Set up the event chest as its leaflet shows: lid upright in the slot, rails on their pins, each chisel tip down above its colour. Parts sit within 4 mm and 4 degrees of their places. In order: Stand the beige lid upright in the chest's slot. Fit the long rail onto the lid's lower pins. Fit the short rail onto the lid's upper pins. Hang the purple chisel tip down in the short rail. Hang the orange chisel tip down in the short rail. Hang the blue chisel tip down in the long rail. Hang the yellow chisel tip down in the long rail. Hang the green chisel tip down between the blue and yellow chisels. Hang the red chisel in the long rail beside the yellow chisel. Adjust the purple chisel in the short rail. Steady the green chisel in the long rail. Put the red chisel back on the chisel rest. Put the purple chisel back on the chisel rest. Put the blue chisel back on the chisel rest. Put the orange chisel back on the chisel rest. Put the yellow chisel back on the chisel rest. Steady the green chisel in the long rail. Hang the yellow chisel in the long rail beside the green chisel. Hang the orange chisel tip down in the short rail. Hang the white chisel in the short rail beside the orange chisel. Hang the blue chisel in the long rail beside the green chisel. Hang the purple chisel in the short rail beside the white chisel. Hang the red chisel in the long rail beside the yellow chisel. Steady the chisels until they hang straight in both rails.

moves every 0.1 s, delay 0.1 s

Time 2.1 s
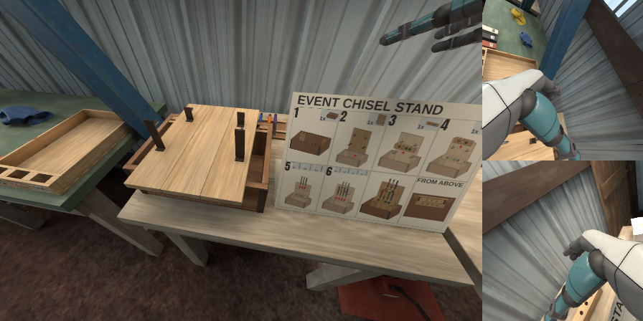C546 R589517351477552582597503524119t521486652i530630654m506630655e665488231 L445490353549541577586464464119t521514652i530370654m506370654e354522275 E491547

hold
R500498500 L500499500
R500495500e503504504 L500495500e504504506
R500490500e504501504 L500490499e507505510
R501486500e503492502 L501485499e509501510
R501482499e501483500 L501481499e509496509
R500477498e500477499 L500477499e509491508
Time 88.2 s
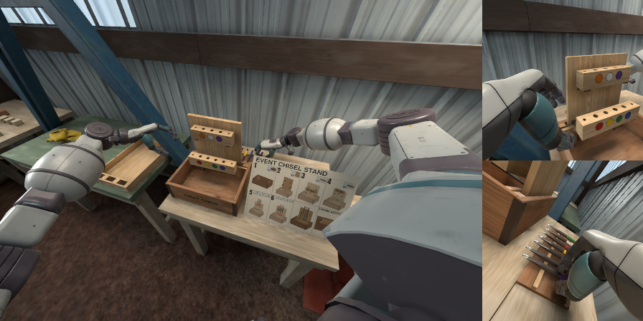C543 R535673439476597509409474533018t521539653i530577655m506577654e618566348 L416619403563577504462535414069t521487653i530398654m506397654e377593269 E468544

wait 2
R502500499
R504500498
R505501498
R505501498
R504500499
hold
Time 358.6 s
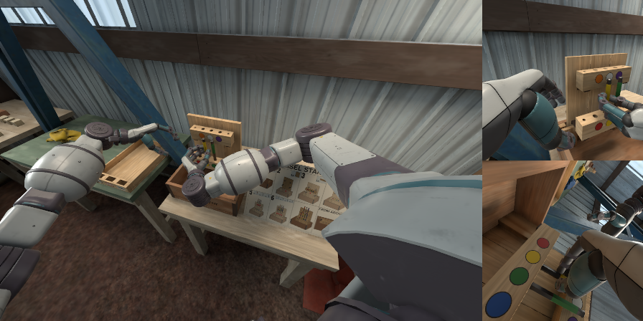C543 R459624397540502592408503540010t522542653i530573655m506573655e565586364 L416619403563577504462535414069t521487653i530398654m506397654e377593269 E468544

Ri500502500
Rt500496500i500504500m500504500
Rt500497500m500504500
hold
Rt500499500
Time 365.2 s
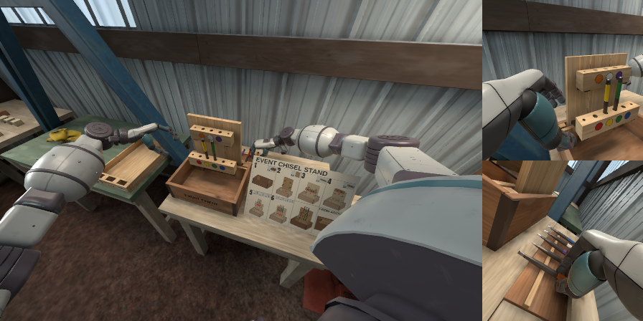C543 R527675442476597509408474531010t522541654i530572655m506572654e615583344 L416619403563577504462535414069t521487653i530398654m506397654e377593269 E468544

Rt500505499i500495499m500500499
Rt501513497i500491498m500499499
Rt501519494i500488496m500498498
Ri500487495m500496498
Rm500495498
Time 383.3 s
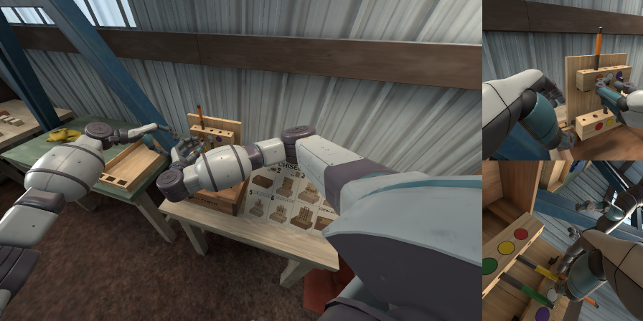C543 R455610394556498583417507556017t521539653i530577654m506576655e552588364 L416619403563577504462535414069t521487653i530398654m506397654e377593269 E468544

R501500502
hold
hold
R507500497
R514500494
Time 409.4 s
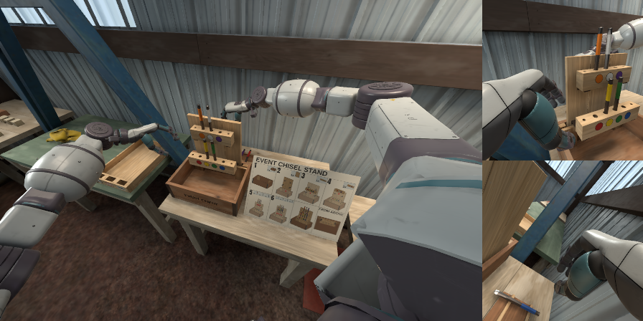C543 R485626456474595518410469531019t521538653i530577654m506577655e599552361 L416619403563577504462535414069t521487653i530398654m506397654e377593269 E468544

R494565509496499498500e469538506
R493562507496500499500e469537504
R493559505496500499500e469536502
R494551503e472532500
R495541503499500500500e477526499
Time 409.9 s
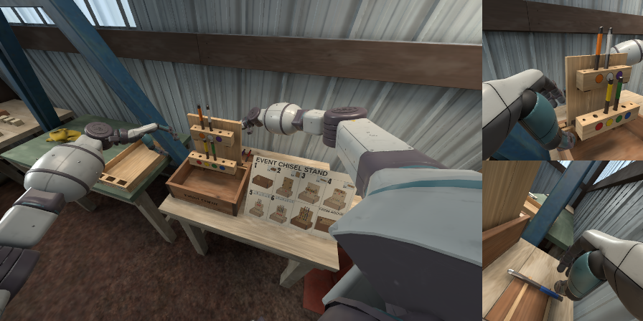C543 R482660460476597509409474532019t521538653i530577654m506577655e580574364 L416619403563577504462535414069t521487653i530398654m506397654e377593269 E468544

R496527502500501500500e484517498
R498519500e490512499
R499509500
hold
hold
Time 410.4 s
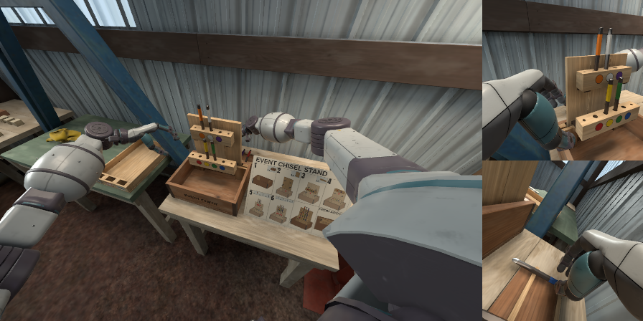C543 R481668461476597509409474533019t521538653i530577654m506577655e575580364 L416619403563577504462535414069t521487653i530398654m506397654e377593269 E468544

hold
R499502499
R498506497500499500500
R497509496
R496511495499499500500
R496511497
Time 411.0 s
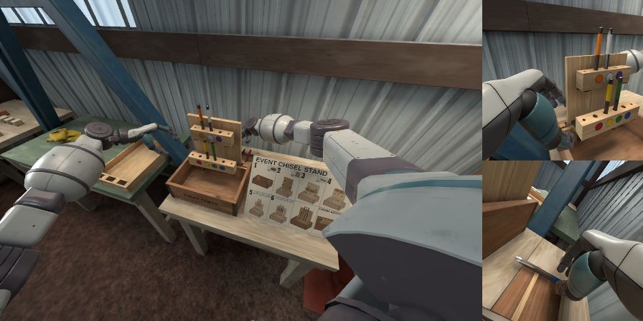C543 R480670459476597509409474532019t521538653i530577654m506577655e574581364 L416619403563577504462535414069t521487653i530398654m506397654e377593269 E468544

R497510499
R498508501
R498506500
R499503500
hold
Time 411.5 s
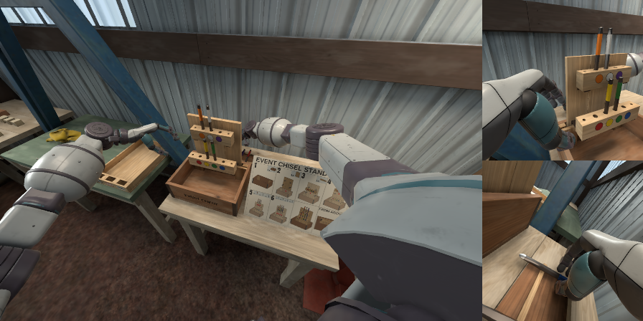C543 R479675459476597508409474532019t521538653i530577654m506577655e571584363 L416619403563577504462535414069t521487653i530398654m506397654e377593269 E468544

Rt500502500i500499500m500498500
Rt500505500i500495500m500494500
Rt500505500
Rt500505500i500495500m500494500
Rt500500499i500495500m500499500
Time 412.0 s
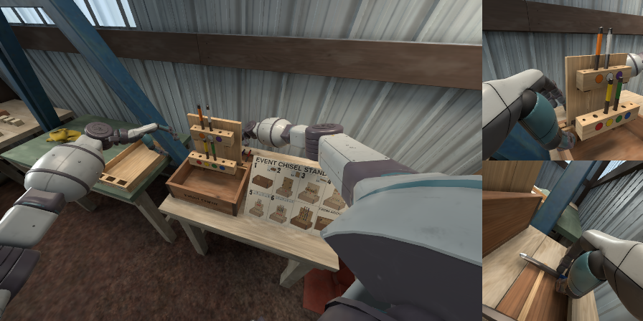C543 R479675459476597508409474532011t521542654i530573655m506573655e571585363 L416619403563577504462535414069t521487653i530398654m506397654e377593269 E468544

Rt500504498i499498499m500498498
Rt501511497i499495498m500496498
Rt502517495i499492496m500495497
Rt502517495i500491497m500495498
Ri500490496m501494497
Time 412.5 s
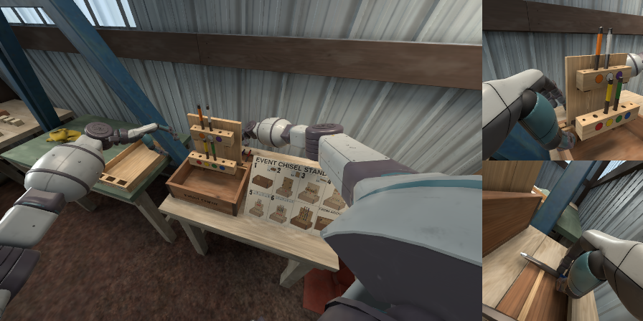C543 R479675459476597508409474532008t522544653i529572654m505572654e571585363 L416619403563577504462535414069t521487653i530398654m506397654e377593269 E468544

Rm501494498
Rt501515495
hold
Rt501514496i500491497
R501496500t501511497i500493498m500495498
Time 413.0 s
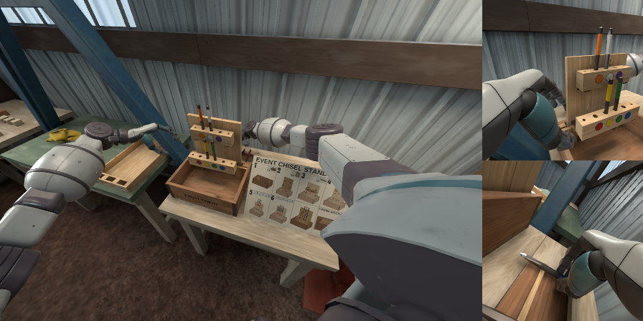C543 R479675459476597508409474532007t522544653i530572654m506572655e571585363 L416619403563577504462535414069t521487653i530398654m506397654e377593269 E468544

R501491500t501510497i500494498m500496498
R502482499501500500500t500509497
R502473498501501500500t500508498i499495498
R503460498502502501500m500497499
R503449499503502501500t500508498
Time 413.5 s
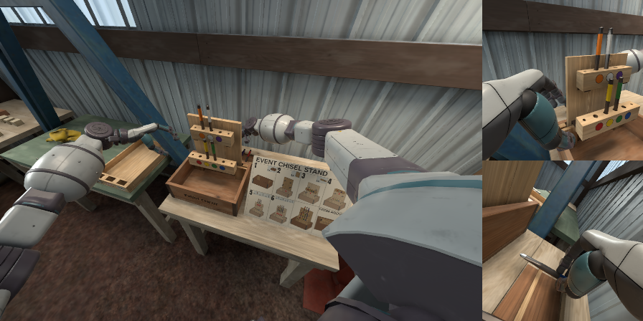C543 R480667458476597510409474533008t522543653i530572654m506572655e576580363 L416619403563577504462535414069t521487653i530398654m506397654e377593269 E468544

R504442498504502501500t500507498i500496499e530461502
R504439497505502501500e529458501
R504437496505503501500e528458499
R503437496505503502500e526460497
R502436496506502502500e523461496
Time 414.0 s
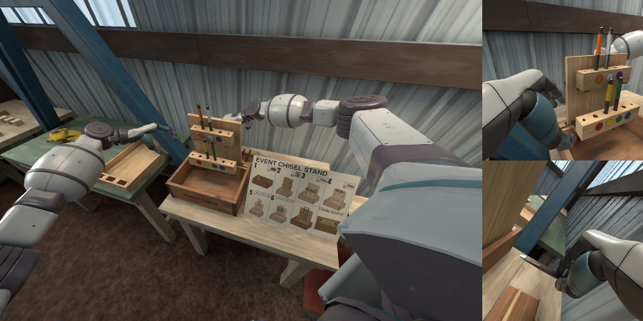C543 R481637458475595519411470535008t521543653i530572654m506572655e591562364 L416619403563577504462535414069t521487653i530398654m506397654e377593269 E468544

R502437495506502502500i500496499e522462494
R501435494507502502500e520463493
R501436492507502502500e519464492
R500438490507501502500e518465491
R499438488508501502500e517467490
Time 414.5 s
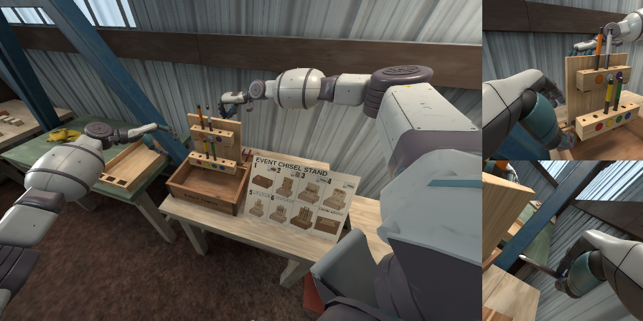C543 R482605455473591532414462534008t521543653i530572655m506572655e602542360 L416619403563577504462535414069t521487653i530398654m506397654e377593269 E468544

R499438486509501502500e518469488
R498437482509501502500
R498442478509501502500
R497443474510501503500
R496446470511500503500
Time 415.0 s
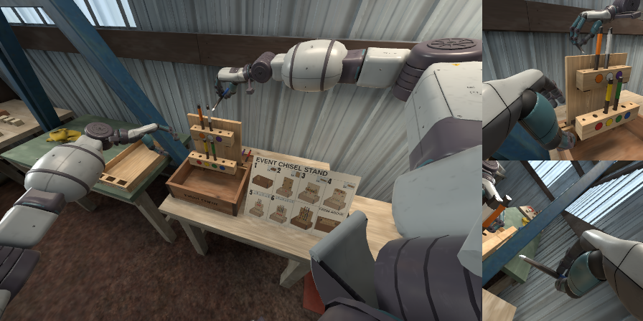C543 R481574447470583546416454529008t521543653i530572655m506572655e612527354 L416619403564577504462535414069t521487653i530398654m506397654e377593269 E468544

R495449464512500502500
R495456458513499502500
R495463454514499502500e519508487
R495476450515499501500e517510488
R494487447516498501500e515513489
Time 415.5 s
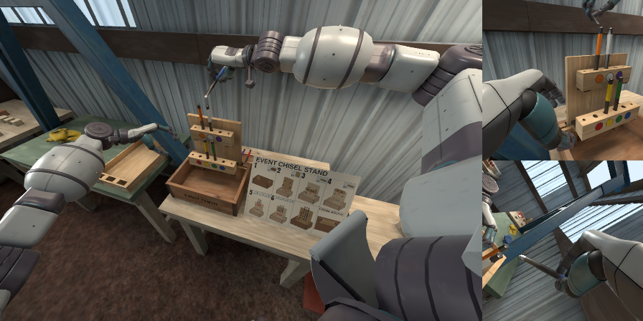C543 R478551428467570564418446517008t521543653i530572655m506572655e622530347 L416619403563577504462535414069t521487653i530398654m506397654e377593269 E468544

R496506447517498500500e516518489
R497520449517498499500
R498534453516499498500
R499542458515499497500
R500551462515500495500
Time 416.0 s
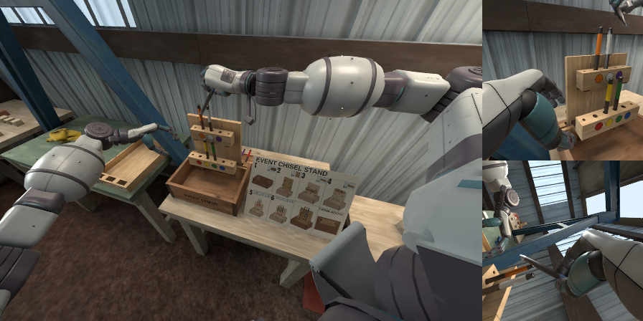C543 R476557402467550580416445500008t521543653i530572655m506572655e629538342 L416619403563577504462535414069t521487653i530398654m506397654e377593269 E468544

R501556466515501493500e496516503
R500558470516502490500
R500556474517503488500
R500554478517505485500
R501550483517507483500
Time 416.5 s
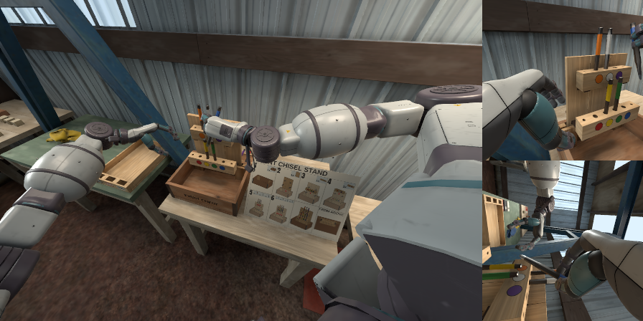C543 R477585387476530592409461489008t521543653i530572655m506572655e626548344 L416619403563577504462535414069t521487653i530398654m506397654e377593269 E468544

R500541488516509481500e466517522
R500533493516510481500e463514523
R500525500514510482500
R501521506510509485500
R503516511507506490500
